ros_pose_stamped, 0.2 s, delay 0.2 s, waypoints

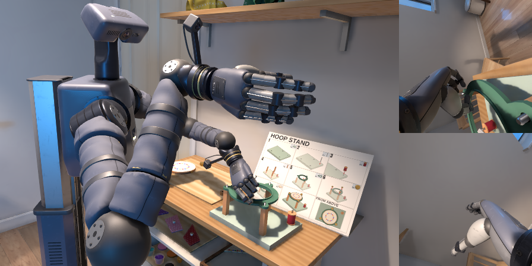R 428 -470 555, 99 -13 0, -13 -99 -7, 96, tips 15 -12 123, 21 106 124, 4 106 125, -13 107 122, -28 104 102. L 515 -60 134, 64 -18 -75, 32 95 4, 12, tips 18 -27 107, 18 -65 108, 7 -44 63, -10 -43 56, -22 -42 51. Base. Camera 227 -932 600, 11 96 -26, 99 -10 4
right_pose: {position: {x: 0.4279, y: -0.4698, z: 0.5551}, orientation: {x: 0.703, y: -0.071, z: 0.707, w: 0.024}}
right_gripper: {position: 0.0960}
right_thumb: {thumb_x: 0.0149, thumb_y: -0.0120, thumb_z: 0.1231}
right_index: {index_x: 0.0211, index_y: 0.1057, index_z: 0.1242}
right_middle: {middle_x: 0.0039, middle_y: 0.1064, middle_z: 0.1253}
right_ring: {ring_x: -0.0125, ring_y: 0.1067, ring_z: 0.1216}
right_little: {little_x: -0.0282, little_y: 0.1044, little_z: 0.1022}
left_pose: {position: {x: 0.5150, y: -0.0599, z: 0.1344}, orientation: {x: 0.158, y: 0.921, z: -0.038, w: 0.354}}
left_gripper: {position: 0.0121}
left_thumb: {thumb_x: 0.0180, thumb_y: -0.0275, thumb_z: 0.1072}
left_index: {index_x: 0.0180, index_y: -0.0647, index_z: 0.1084}
left_middle: {middle_x: 0.0066, middle_y: -0.0444, middle_z: 0.0632}
left_ring: {ring_x: -0.0101, ring_y: -0.0428, ring_z: 0.0562}
left_little: {little_x: -0.0221, little_y: -0.0420, little_z: 0.0511}
base: {forward: 0.0000, left: 0.0000, turn_left: 0.000}

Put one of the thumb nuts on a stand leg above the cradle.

right_pose: {position: {x: 0.4277, y: -0.4690, z: 0.5551}, orientation: {x: 0.703, y: -0.071, z: 0.707, w: 0.024}}
left_pose: {position: {x: 0.4893, y: -0.0170, z: 0.1744}, orientation: {x: 0.103, y: 0.943, z: -0.033, w: 0.315}}
left_gripper: {position: 0.0235}
left_thumb: {thumb_x: 0.0170, thumb_y: -0.0194, thumb_z: 0.1072}
left_index: {index_x: 0.0170, index_y: -0.0737, index_z: 0.1074}
left_middle: {middle_x: 0.0066, middle_y: -0.0434, middle_z: 0.0702}
left_ring: {ring_x: -0.0100, ring_y: -0.0393, ring_z: 0.0616}
left_little: {little_x: -0.0222, little_y: -0.0408, little_z: 0.0543}
base: {forward: 0.0001, left: 0.0000, turn_left: 0.000}
